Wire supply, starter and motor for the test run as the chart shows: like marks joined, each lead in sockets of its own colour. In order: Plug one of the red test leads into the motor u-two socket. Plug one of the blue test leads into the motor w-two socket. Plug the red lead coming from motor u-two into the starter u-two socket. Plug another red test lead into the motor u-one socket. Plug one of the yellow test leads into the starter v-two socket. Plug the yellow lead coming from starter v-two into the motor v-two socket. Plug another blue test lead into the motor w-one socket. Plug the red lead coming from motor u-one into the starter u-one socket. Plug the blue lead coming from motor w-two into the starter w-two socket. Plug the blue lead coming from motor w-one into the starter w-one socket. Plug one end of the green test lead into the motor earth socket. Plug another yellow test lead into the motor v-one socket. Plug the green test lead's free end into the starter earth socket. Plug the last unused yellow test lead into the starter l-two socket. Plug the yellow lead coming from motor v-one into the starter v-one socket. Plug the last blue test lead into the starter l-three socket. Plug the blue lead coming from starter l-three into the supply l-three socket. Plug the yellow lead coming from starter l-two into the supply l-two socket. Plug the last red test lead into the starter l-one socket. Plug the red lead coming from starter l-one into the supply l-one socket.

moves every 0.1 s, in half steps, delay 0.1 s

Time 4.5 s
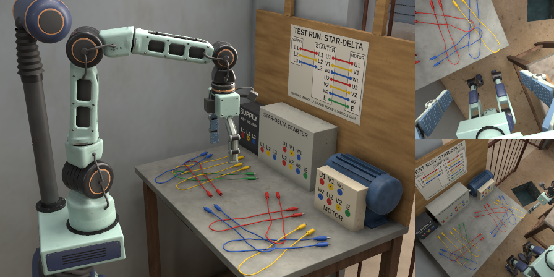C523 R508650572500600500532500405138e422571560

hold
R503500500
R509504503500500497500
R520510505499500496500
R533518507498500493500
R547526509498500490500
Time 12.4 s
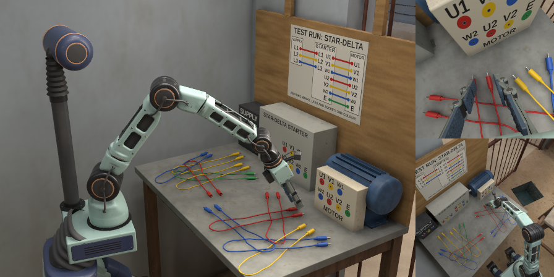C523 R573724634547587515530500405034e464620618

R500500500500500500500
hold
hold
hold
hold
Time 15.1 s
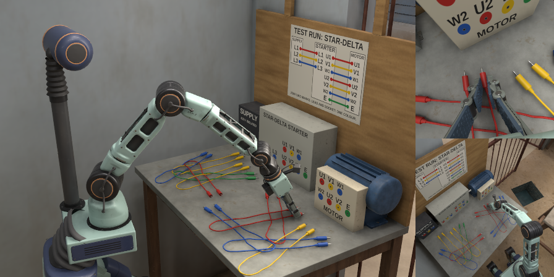C523 R573734632547587515530500405013e469623616

R520446488500492500500
R538440481500484500500
R551452474501478499500
R556470474503476497500
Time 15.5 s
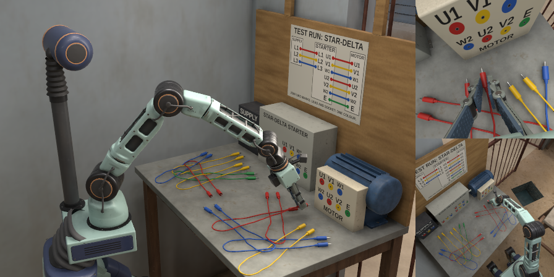C523 R580722629545587519540500408013e469624611

R548490485503482497500
R535500498500488497500
R518504504
hold
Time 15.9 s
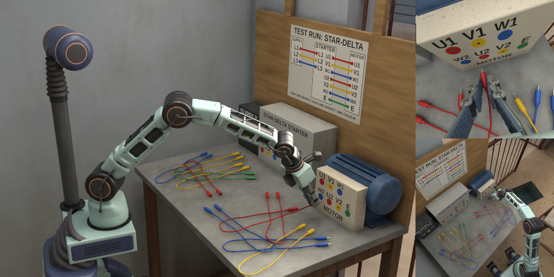C523 R588721627543587524549500413012e475630607

hold
hold
hold
hold
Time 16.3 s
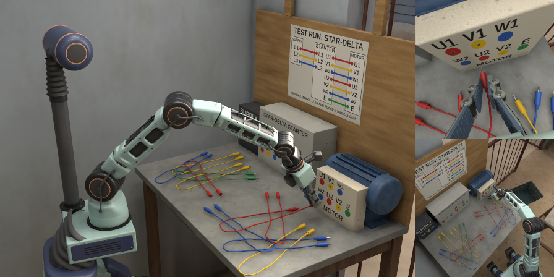C523 R588721627544587524549500413012e475629607

hold
R517502497
R531502497
R528504500
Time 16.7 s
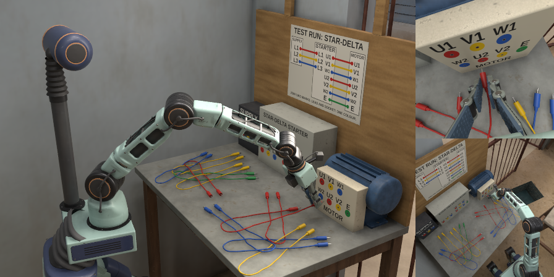C523 R591721627543587524549500413012e478632607

R518500504500500500500
R514498508
R516500510
R514500511501500499500
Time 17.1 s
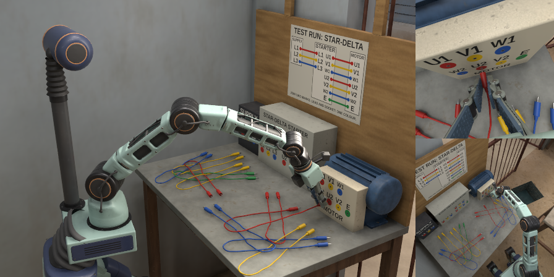C523 R594721628543587524549500413012e481635608

R520500514501500496500
R519498515501500496500
R523498517503500494500
hold
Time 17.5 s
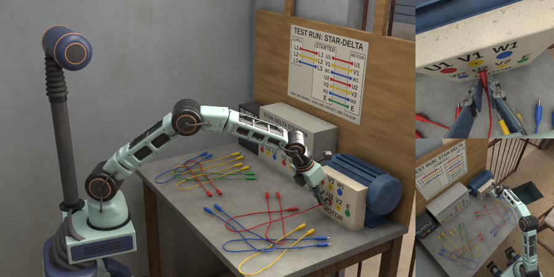C523 R596721629544587524549500413012e482636609

hold
R506498506500500497500
R497500500500500500500
R496502499
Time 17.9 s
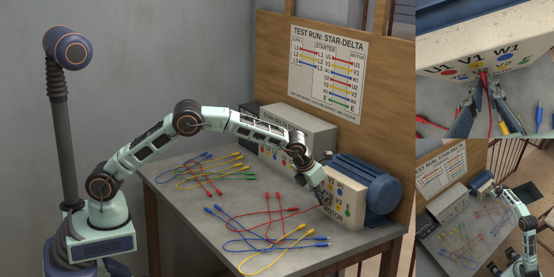C523 R597721629543587524549500413012e482636609

hold
hold
hold
hold
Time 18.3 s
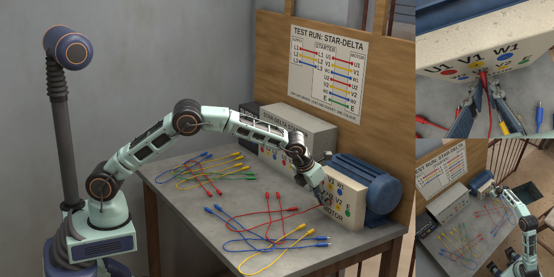C523 R597721629544586524549500413012e482636609

hold
R497500500499500501517
R497498500
R491486497
R480470495500496500500
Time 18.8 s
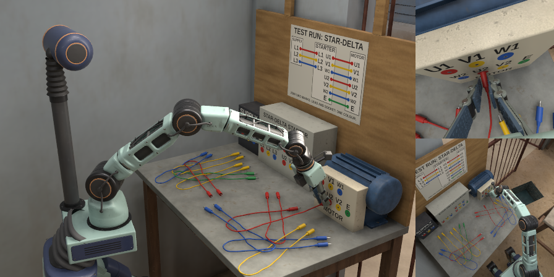C523 R596721629543587524549500413026e481636609

R458456498500484503500
R436454502496470507500
R422460508493460507500
R413470515494454506500
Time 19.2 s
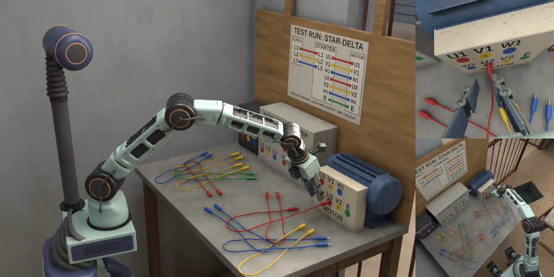C523 R586712629537588528561499421030e473628606

R404478518496452507500
R404486518496456507500
R401494521496456504500
R400498523496456504500
